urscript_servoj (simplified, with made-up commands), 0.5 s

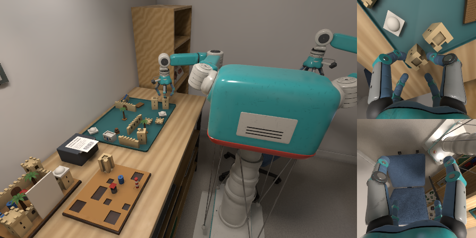R joints 94 75 -59 125 115 -99 -15, 345 -240 260, 0 0 -100, 0 100 0, 126, tips 0 -73 123, 72 0 123, 0 72 123, -72 0 123. L joints 95 8 109 122 91 89 -7, 283 528 104, 0 0 -100, -26 97 0, 57, tips 0 35 123, 35 0 123, 0 -35 123, -35 0 123. Torso joints 371. Base. Camera -759 158 632, 81 22 -54, 27 -96 1
right: servoj([1.6469, 1.3031, -1.0350, 2.1857, 2.0125, -1.7195, -0.2641])
right: rq_move(0)
right: set_thumb([0.000, -0.073, 0.123])
right: set_index([0.072, 0.000, 0.123])
right: set_middle([0.000, 0.072, 0.123])
right: set_ring([-0.072, 0.000, 0.123])
left: servoj([1.6624, 0.1469, 1.9000, 2.1333, 1.5938, 1.5540, -0.1264])
left: rq_move(139)
left: set_thumb([0.000, 0.035, 0.123])
left: set_index([0.035, 0.000, 0.123])
left: set_middle([0.000, -0.035, 0.123])
left: set_ring([-0.035, 0.000, 0.123])
set_torso([0.371])
set_base([0.000, 0.000, 0.0000])

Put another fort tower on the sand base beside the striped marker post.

left: servoj([1.6602, 0.1425, 1.9054, 2.1324, 1.6021, 1.5515, -0.1403])
left: rq_move(146)
left: set_thumb([0.000, 0.032, 0.123])
left: set_index([0.032, 0.000, 0.123])
left: set_middle([0.000, -0.032, 0.123])
left: set_ring([-0.033, 0.000, 0.123])
set_base([0.000, 0.000, 0.0001])
